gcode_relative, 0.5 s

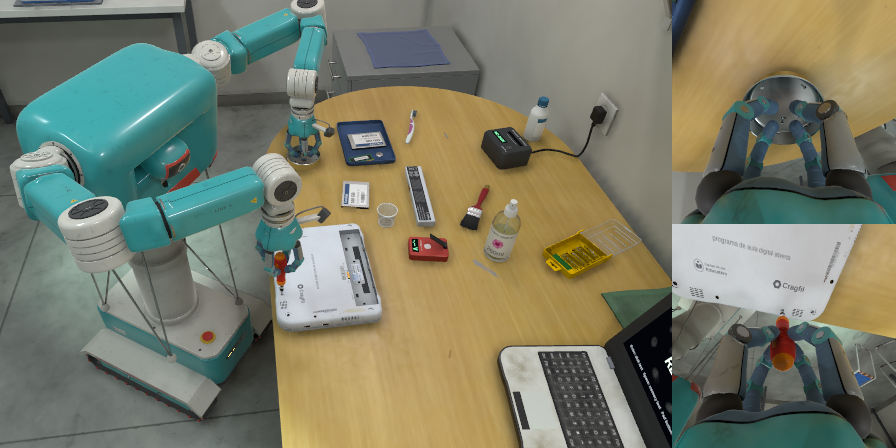R 533 -166 877, 0 -1 -100, 4 -100 1, 17, tips 0 -16 122, 14 0 122, 0 14 122, -16 0 122. L 332 293 775, 0 0 -100, 58 -82 0, 22, tips 0 17 123, 18 0 123, 0 -18 123, -18 0 123. Base. Camera 921 -764 1674, -30 65 -69, 90 44 3

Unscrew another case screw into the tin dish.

T1 G91 G1 X-0.6 Y2.0 Z-0.2 A-0.1 B-0.4 C59.8 S1.9
T1 M100 (thumb) 0.0 6.7 -8.8
T1 M100 (index) -8.1 -2.0 -13.1
T1 M100 (middle) -1.0 -3.1 -5.6
T1 M100 (ring) 9.4 -3.0 -13.5
T2 G91 G1 X0.0 Y0.0 Z0.0 A0.0 B0.0 C0.0 S21.8
